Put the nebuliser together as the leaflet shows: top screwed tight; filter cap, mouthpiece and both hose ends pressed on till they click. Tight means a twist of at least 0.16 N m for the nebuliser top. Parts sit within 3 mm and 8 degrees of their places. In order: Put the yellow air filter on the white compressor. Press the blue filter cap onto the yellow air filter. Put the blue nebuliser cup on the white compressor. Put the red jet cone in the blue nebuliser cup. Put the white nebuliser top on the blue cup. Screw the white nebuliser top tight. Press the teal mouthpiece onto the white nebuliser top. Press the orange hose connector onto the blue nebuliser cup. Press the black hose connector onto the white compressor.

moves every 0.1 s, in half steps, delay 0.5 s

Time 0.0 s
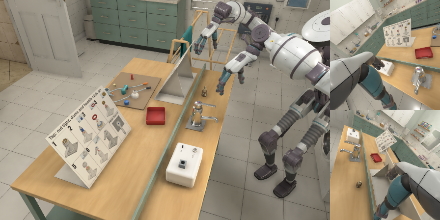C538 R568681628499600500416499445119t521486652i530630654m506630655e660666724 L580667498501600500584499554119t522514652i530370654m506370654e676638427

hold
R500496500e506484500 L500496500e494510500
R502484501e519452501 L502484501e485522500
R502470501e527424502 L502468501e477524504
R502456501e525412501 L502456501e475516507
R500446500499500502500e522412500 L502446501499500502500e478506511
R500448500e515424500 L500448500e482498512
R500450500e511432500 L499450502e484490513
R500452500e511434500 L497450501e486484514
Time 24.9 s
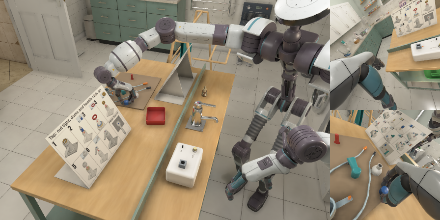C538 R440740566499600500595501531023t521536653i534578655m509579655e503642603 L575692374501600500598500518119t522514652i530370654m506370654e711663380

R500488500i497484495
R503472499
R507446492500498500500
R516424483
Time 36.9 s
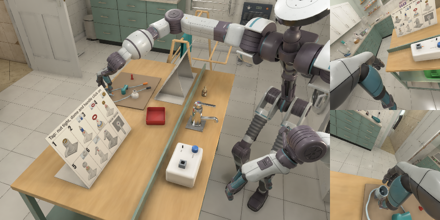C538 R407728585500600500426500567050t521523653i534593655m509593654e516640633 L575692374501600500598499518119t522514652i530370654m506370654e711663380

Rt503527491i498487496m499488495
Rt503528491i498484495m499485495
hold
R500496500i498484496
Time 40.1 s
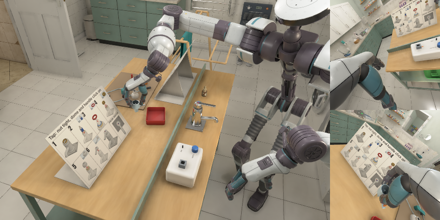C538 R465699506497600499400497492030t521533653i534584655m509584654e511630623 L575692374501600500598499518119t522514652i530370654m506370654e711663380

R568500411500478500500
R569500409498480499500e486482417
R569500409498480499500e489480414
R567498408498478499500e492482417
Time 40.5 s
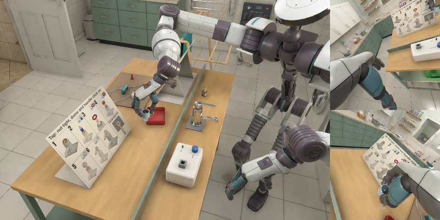C538 R479699487498600498403497475030t521533653i534584655m509584654e506625610 L575692374501600500598499518119t522514652i530370654m506370654e711662380

R568500411498476499500e495490416
R566500410498474499500e497494417
R566496410498472499500e500492418
R565506414498470499500e502498419
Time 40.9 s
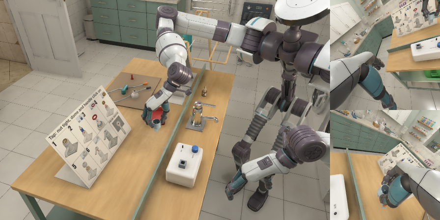C538 R493699468498600498408497460030t521533653i534584655m509584654e503622593 L575692374501600500598499518119t522514652i530370654m506370654e711662380

R560520420498474499500e502506425 Le501508498
R550522429498482499500
R535534456500490500500
R517520474
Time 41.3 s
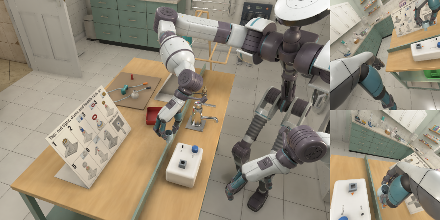C538 R507698449498600497416497445030t521533653i534584655m509584654e502619576 L575691374500600500598500518119t522514652i530370654m506370654e711662380

R507516494t502527491
hold
R500500500
hold
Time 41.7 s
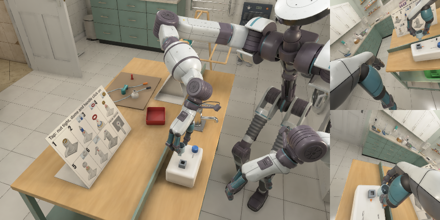C538 R519702433499600498427498432030t521533653i534584655m509584654e502620559 L575693374501600500598499518119t522514652i530370654m506370654e711663380

hold
hold
R500504494509504504500
R501506487518506509500
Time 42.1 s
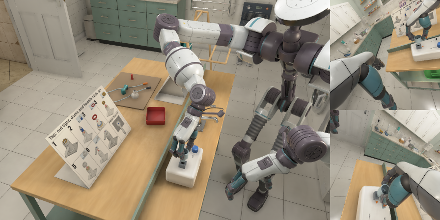C538 R522705429499600497428497430030t521533653i534584655m509584654e502621555 L575692375501600500598499518119t522514652i530370654m506370654e711662380

R503508482522504511500
R504510484520500510500
R503510493513500505500
R503508499
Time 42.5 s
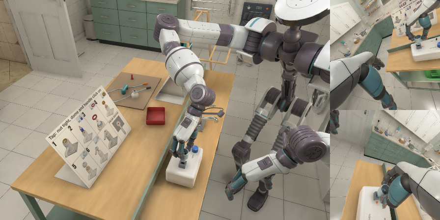C538 R522705429499600497428497430030t521533653i534584655m509584654e502621555 L575692374501600500598500518119t522514652i530370654m506370654e711662380

R500504500
hold
R499502502493500497500
R497504507483500493500
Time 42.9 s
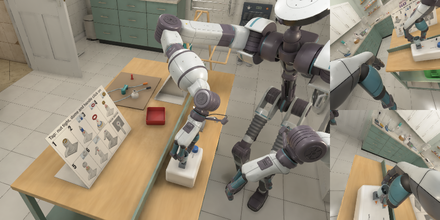C538 R522706427493599510427501432030t521533653i534584655m509584654e505618544 L575692374501600500598499518119t522514652i530370654m506370654e711662380

R492504514480500490500
R491504516480500490500e486516552
R494508510
R500514504494500498500
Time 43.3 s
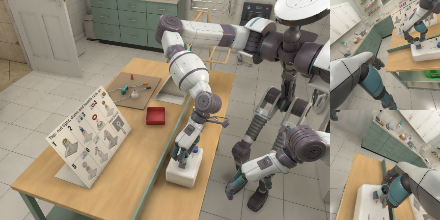C538 R522707427492599512426502432030t521533653i534584655m509584654e506618542 L575692375501600500598499518119t522514652i530370654m506370654e711662380

R501510496
R500516500
R499514502
R499512502
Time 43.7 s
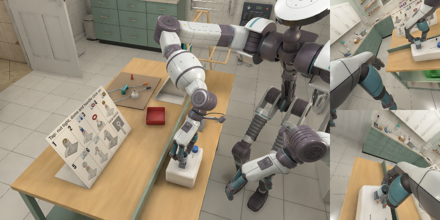C538 R521708428497600500426498432030t520533653i534584655m509584654e503622551 L575692375500600500598500518119t522514652i530370654m506370654e711663380

R500508500
hold
hold
hold
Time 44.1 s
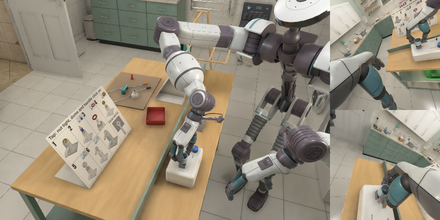C538 R521711428498600498427497432030t520533653i534584655m509584654e502624553 L575692374500600500598500518119t522514652i530370654m506370654e711664380

R500500500500498500500t502521495i498488497m500490497
Rt501507499i499496499m500496499
Rt500499500i500501500m500501500
hold
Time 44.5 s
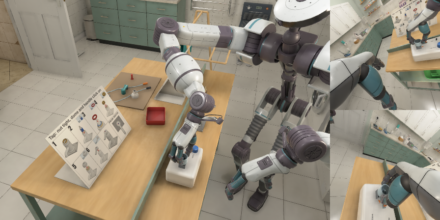C538 R521713429498600498426497432030t520533653i534584655m509584654e502625552 L575692374500600500598500518119t522514652i530370654m506370654e711664380

Ri500501500m500501500
Rt500500499i500501500m500501500
Rt500498500i500503500m500503500
Rt501493500i500507500m500507500
Rt501493501m500507500
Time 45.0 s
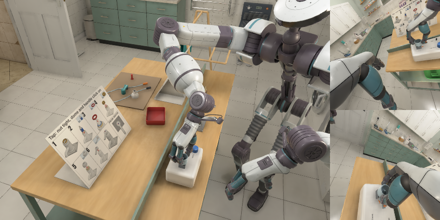C538 R521713429498600498427497432033t520531653i534584655m509584654e502625552 L575692374500600500598500518119t522514652i530370654m506370654e711664380

Ri500504500m500504500
R500498500t500498500
R501486503
R499472508500502500500t500504500i500497500m500498500
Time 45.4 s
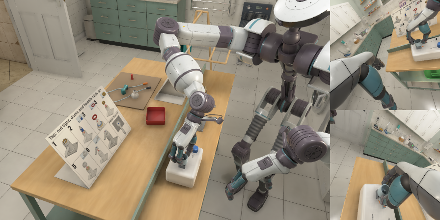C538 R521713429498600498427497432036t520530652i534587655m509587655e502625552 L575692374501600500598500518119t522514652i530370654m506370654e711664380

R490466530500510500500t500508500i500494500m500494500
R481470559500520500500t500510500m500491500
R470486587500530500500t500504500i500494500m500495500
R463500604500536500500t500503500i500494500m500495500e494500575
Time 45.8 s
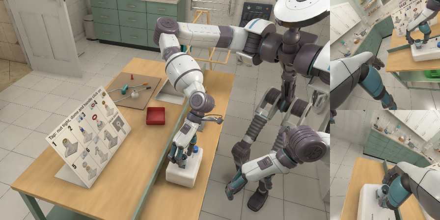C538 R521713429498600498427497432049t521523653i534593655m509593655e502625553 L575692374501600500598500518119t522514652i530370654m506370654e711664380

R458508610503540499500i499498500m500498500e497500578 Le502494501
R458506610503540499500t501511497i499494498m500494498e499504577
R460510611503540499500t500501500i500499500m500498500e501512578
R461506609502538501500t501505499i500496499m500497499e503510583
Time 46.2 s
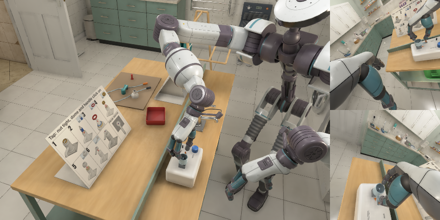C538 R519707435498600497423497437037t521530653i534588655m509587655e502622558 L575692374500600500598500518119t522514652i530370654m506370654e711664380

R460508611502538501500t501510498i499494499m500495499e507512578
R460508611502540501500t500499500i500500501m501500500e509512579
R460506611503540499500t499494502i500503501m500503501
R460506611503540499500
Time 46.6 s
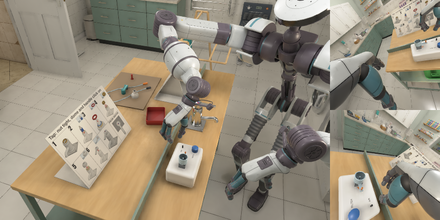C538 R511707456498600497409497459027t521535653i533582654m509582654e501623575 L575692375501600500598499518119t522514652i530370654m506370654e711663380

R457508612503540499500
R460508611503540499500t500499500e523520578
R460508611503540499500e526514575
R460508611502540501500
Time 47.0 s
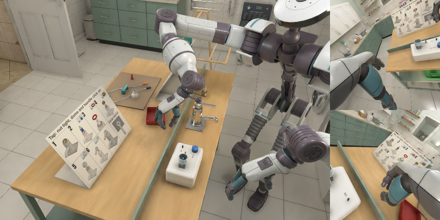C538 R503709479498600497401497486014t522543651i533577654m509578653e502626593 L575692374500600500598500518119t522514652i530370654m506370654e711663380

R457508612504540501500
R458508610502540501500
R458508610503540499500
R458508610503540499500
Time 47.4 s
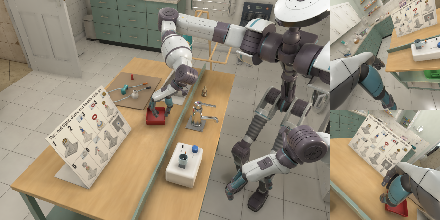C538 R495710502498600498401499514027t521534654i533581655m509582654e506630611 L575692374500600500598500518119t522514652i530370654m506370654e711663380

R458506610502540501500
R460508611502538501500
R458508610502538501500
R458508610503540499500
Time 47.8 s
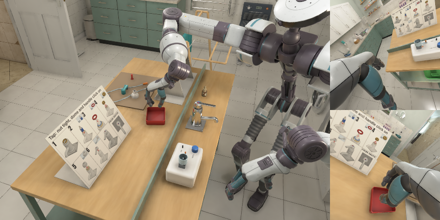C538 R487711524498600498409499540027t521534653i533581655m509582654e513635627 L575692374500600500598500518119t522514652i530370654m506370654e711663380

R458508610503540499500
R458506610502540501500
R460506611502540501500
R460506611502538501500e537520536
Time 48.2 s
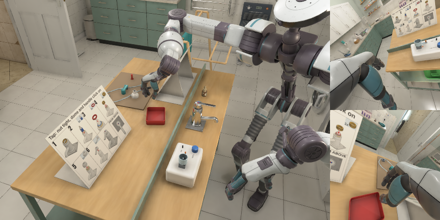C538 R479713547498600499423499564027t521534653i533581655m509582654e522641642 L575692374500600500598500518119t522514652i530370654m506370654e711663380

R458506610502538501500e535522531
R458508610502538501500e530520527
R459506608500540500500e525512523
R460508611500540500500e519508516
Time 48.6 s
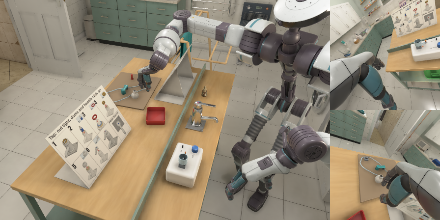C538 R470714570499600499444500583027t521534653i533581655m509582654e530646653 L575692374500600500598500518119t522514652i530370654m506370654e711663380

R458508610502540501500
R458506610502538501500
R458508610502538501500
R460510607502536501500
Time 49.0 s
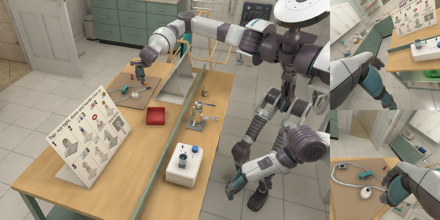C538 R462715593499600500469500595027t521534653i533581655m509582654e537650660 L575692374500600500598500518119t522514652i530370654m506370654e711663380

R464520595502532501500
R470530581502524501500
R478532554502514501500
R487524527
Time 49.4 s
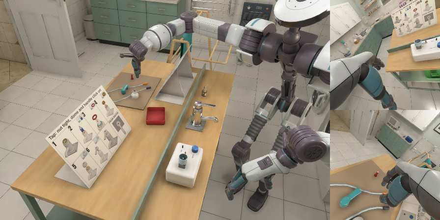C538 R454717616500600499496501600027t521534653i533581655m509582654e541651663 L575692374500600500598500518119t522514652i530370654m506370654e711663380

R496514509
hold
hold
hold
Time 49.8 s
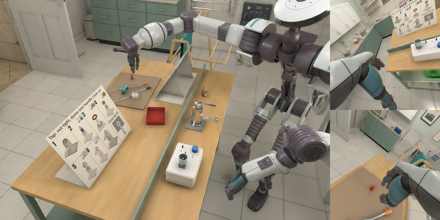C538 R447721636500600499519501598027t521534653i533581655m509582654e541650663 L575692374500600500598500518119t522514652i530370654m506370654e711663380

R492508503
R484518507
R479530509502500501500
R478538506t500502500i500498500m500499500
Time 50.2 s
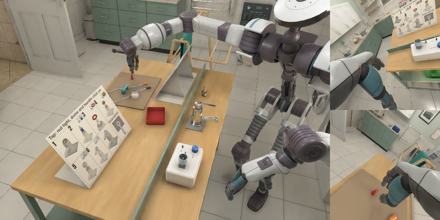C538 R445725639500600500521500598027t521534653i533581655m509582654e540650663 L575692374501600500598500518119t522514652i530370654m506370654e711663380

R485540505t500505500i500495500m500495500
R494534504t500505500
R499518502t500505500i500495500m500495500
Rt500504500i500495500m500495500
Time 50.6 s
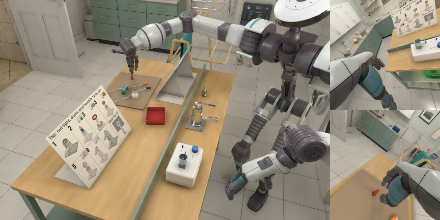C538 R444726640500600500521500598027t521534653i533581655m509582654e540649662 L575692374500600500598500518119t522514652i530370654m506370654e711663380

Rt500504500i500495500m500495500
Rt500504500i500495500m500495500
Rt500504500i500495500m500495500
Rt500505500i500494500m500495500
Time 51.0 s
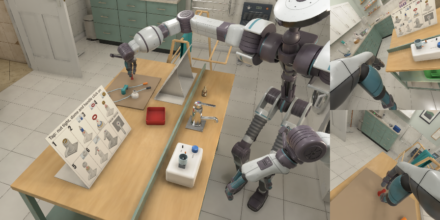C538 R441734641500600501521499598019t521538653i533578655m509578654e536648659 L575692374501600500598499518119t522514652i530370654m506370654e711663380

Rt500505500i500494500m500495500
Rt500502499i500499499m500499499
Rt501505497i500498498m500498498
Rt501509496i499497498m500497497
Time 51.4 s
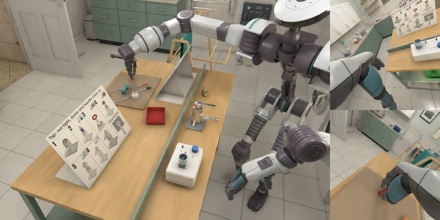C538 R441734641499600501521499598009t521543653i533572655m509572654e536648659 L575692374500600500598500518119t522514652i530370654m506370654e711663380

R500498500t501509497
R502488501
R504472500500498500500e512508509
R508452486500496500500e514510512
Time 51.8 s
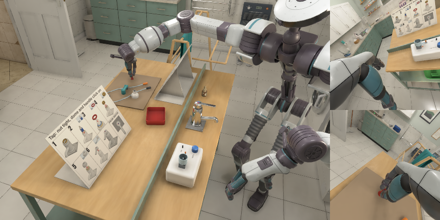C538 R441734641499600501521499598003t521545654i534567655m509569655e536648659 L575692374500600500598500518119t522514652i530370654m506370654e711663380

R514442465500490500500
R527452433500482500500
R536472409501474498500
R540482393501472498500
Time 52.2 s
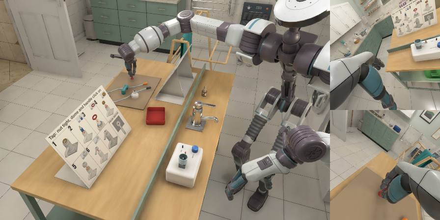C538 R441734641499600501521499598001t522547652i534568655m509569654e536648659 L575692374501600500598499518119t522514652i530370654m506370654e711663380

R541484392501470498500
R541486392501470498500e491500490
R541486392499470497500
R541484392499470497500
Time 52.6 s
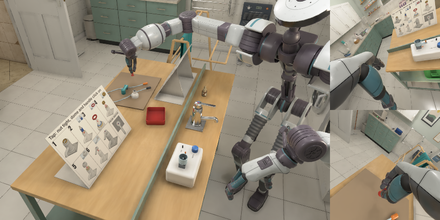C538 R444724635499600500514500599001t522547652i534568655m509569654e540650662 L575692375501600500598500518119t522514652i530370654m506370654e711663380

R543486392499470497500
R541486392498470499500
R541486392498470499500
R541484392499472497500
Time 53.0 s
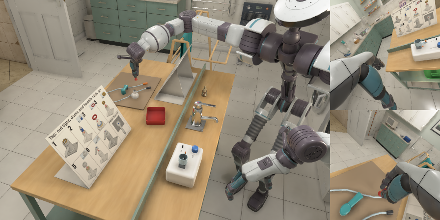C538 R452720613499600502494498600001t522547652i534568655m509569654e539649661 L575692374501600500598499518119t522514652i530370654m506370654e711663380

R541484392499472497500
R541486392499470497500
R542484394499470497500
R542484394499470497500e458476444
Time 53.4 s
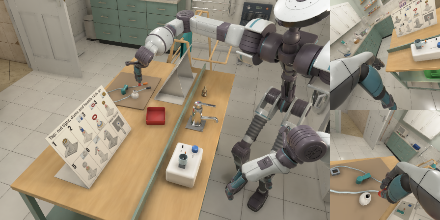C538 R461717591499600501473498596001t522547652i534568655m509569654e534647656 L575692374501600500598499518119t522514652i530370654m506370654e711663380

R540484393500470500500e455472439
R540484393500472500500e456472433
R540486393499472497500t500506498i499496498e458474432
R541484392499470497500e460472428
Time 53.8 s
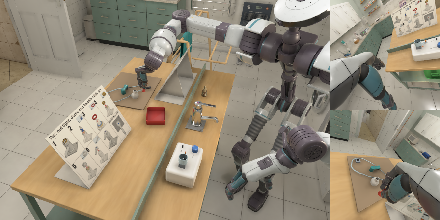C538 R469714569499600501453498588001t522547652i534568655m509569654e526644648 L575692374501600500598499518119t522514652i530370654m506370654e711663380

R540482393498470499500e463472425
R542484394498470499500e465474421
R540484393498470499500e468476418
R540486393499470497500e471472415
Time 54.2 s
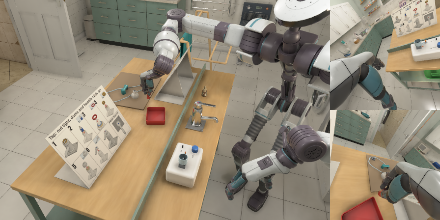C538 R477710547499600502436498577001t522547652i534568655m509569654e517639635 L575692375501600500598499518119t522514652i530370654m506370654e711663380

R540484393499472497500
R540482393498472499500
R540484393498470499500
R540484393500470500500e484480410
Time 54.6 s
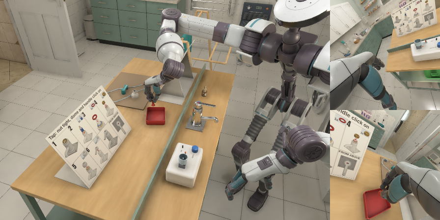C538 R486707525499600501421498562001t522547652i534568654m509569654e509633620 L575692374501600500598499518119t522514652i530370654m506370654e711663380

R540484393498470499500e490476408
R540484393498470499500e493476411 Le500502500
R540484393498470499500e497482410
R542488396498470499500e500486414
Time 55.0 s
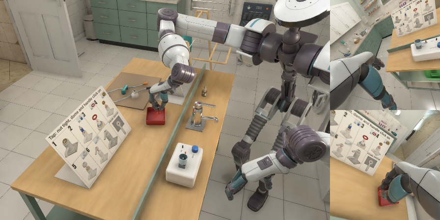C538 R494704503499600501410499544001t522547652i534568654m509569654e504628601 L575692374501600500598499518119t522514652i530370654m506370654e711663380

R539480393498470499500
R540486395498472499500
R540484393498472499500
R540486393498470499500e514484417
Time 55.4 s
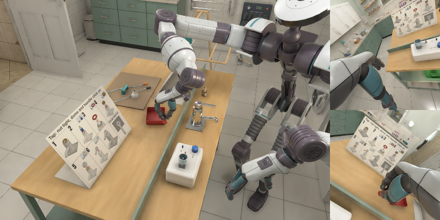C538 R502700480499600501403499524001t522547652i534568654m509569654e501623582 L575691374500600500598500518119t522514652i530370654m506370654e711662380

R540488393498470499500e515488420
R537500403498474499500e515498424
R530512415497480501500
R520528444498488499500
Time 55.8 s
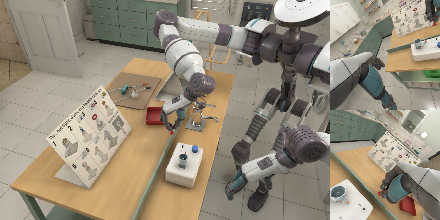C538 R511697459499600502400499504001t522547652i534568654m509569654e502620564 L575692374501600500598499518119t522514652i530370654m506370654e711663380

R511524468
R502516490
hold
hold
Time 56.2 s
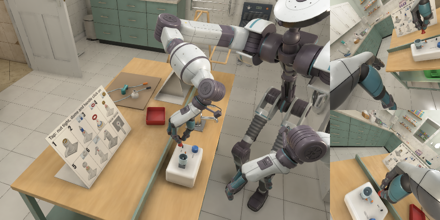C538 R519694437500600502401500484001t522547652i534568654m509569654e505618546 L575691374500600500598500518119t522514652i530370654m506370654e711663380

hold
R500500500499500502500
R500504500499500504500
R500508500496500505500
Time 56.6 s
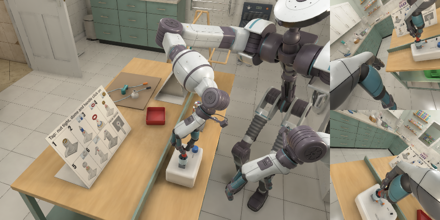C538 R522699428500600502402500478001t522547652i534568654m509569654e506621539 L575692374501600500598499518119t522514652i530370654m506370654e711663380

R498512499496500505500
R498512499
R500514500499500502500
R500514500
